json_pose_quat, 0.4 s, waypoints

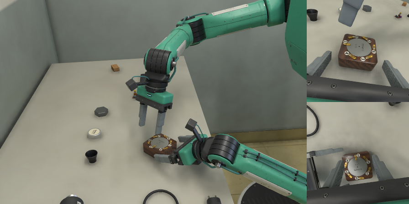R 669 75 114, 20 18 -96, 66 -75 0, 60. L 610 99 37, 60 -68 -42, -75 -66 0, 110. Camera 719 879 672, -7 -86 -50, -99 11 -5
{"right": {"position": [0.669, 0.075, 0.114], "rotation": [0.050, -0.928, -0.349, -0.125], "gripper": 0.060}, "left": {"position": [0.610, 0.099, 0.037], "rotation": [0.223, 0.769, -0.346, 0.489], "gripper": 0.110}}

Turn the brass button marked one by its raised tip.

{"right": {"position": [0.678, 0.066, 0.148], "rotation": [0.049, -0.927, -0.350, -0.125]}, "left": {"position": [0.584, 0.127, 0.085], "rotation": [0.224, 0.768, -0.347, 0.489]}}
